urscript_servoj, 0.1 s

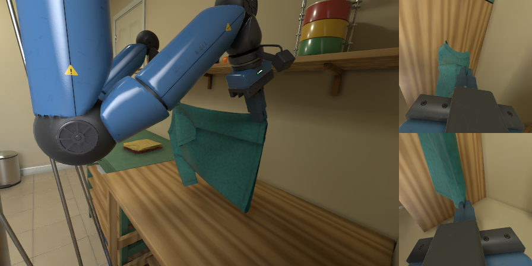R joints 6 -6 144 5 -106 -97, 436 -236 358, 53 3 -85, 85 5 53, 3. L joints -19 -7 145 -12 -108 106, 416 145 359, 53 3 -85, 85 5 53, 4. Torso joints 837. Base. Camera 66 -513 397, 58 79 -21, 82 -57 8
servoj([0.1124, -0.1013, 2.5110, 0.0912, -1.8575, -1.6930]) # right
rq_move(246) # right
servoj([-0.3381, -0.1258, 2.5370, -0.2125, -1.8794, 1.8428]) # left
rq_move(244) # left
set_torso([0.837])
set_base([0.000, 0.000, 0.0000])

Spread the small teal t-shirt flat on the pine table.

servoj([0.1052, -0.0724, 2.4797, 0.0869, -1.8527, -1.6899]) # right
rq_move(250) # right
servoj([-0.3211, -0.0976, 2.5078, -0.2038, -1.8743, 1.8328]) # left
rq_move(255) # left
set_base([0.000, 0.000, -0.0001])
